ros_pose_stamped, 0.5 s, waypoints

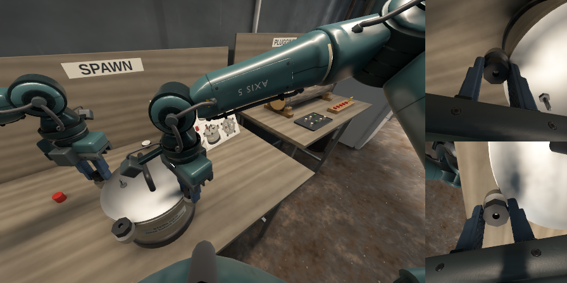R 312 39 181, 0 -1 -100, 74 68 -1, 31. L 373 282 182, 0 1 -100, -4 -100 -1, 31. Base. Camera 116 -4 475, 80 -4 -60, -5 -100 0
right_pose: {position: {x: 0.3124, y: 0.0392, z: 0.1810}, orientation: {x: -0.403, y: -0.915, z: 0.005, w: 0.000}}
right_gripper: {position: 0.0308}
left_pose: {position: {x: 0.3734, y: 0.2819, z: 0.1823}, orientation: {x: -1.000, y: 0.020, z: 0.001, w: 0.004}}
left_gripper: {position: 0.0307}
base: {forward: 0.0000, left: 0.0000, turn_left: 0.000}

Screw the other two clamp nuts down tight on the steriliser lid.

right_pose: {position: {x: 0.3131, y: 0.0408, z: 0.1811}, orientation: {x: -0.400, y: -0.916, z: 0.003, w: 0.001}}
right_gripper: {position: 0.0438}
left_pose: {position: {x: 0.3738, y: 0.2807, z: 0.1823}, orientation: {x: -1.000, y: 0.017, z: 0.000, w: 0.002}}
left_gripper: {position: 0.0437}
